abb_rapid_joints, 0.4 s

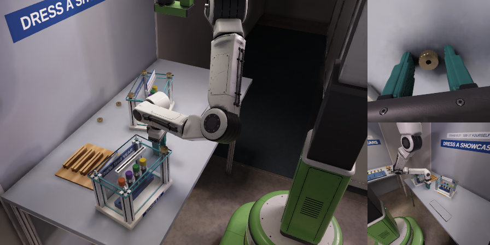R joints -116 50 130 113 -37 -79 -21, 527 115 14, 0 0 -100, -5 100 0, 44. Torso joints 569. Base. Camera 37 965 906, 32 -72 -61, -91 -42 1
MoveAbsJ [-116.0,49.7,129.8,113.2,-36.6,-79.0,-21.1], vmax, fine, tool0;
g_MoveTo 43.8;
Set_torso [568.9];
Set_base [0.0,0.0,0.0];

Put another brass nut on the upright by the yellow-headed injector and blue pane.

MoveAbsJ [-116.2,49.7,129.8,113.3,-36.6,-79.0,-21.4], vmax, fine, tool0;
g_MoveTo 3.8;
Set_base [0.1,0.0,0.0];
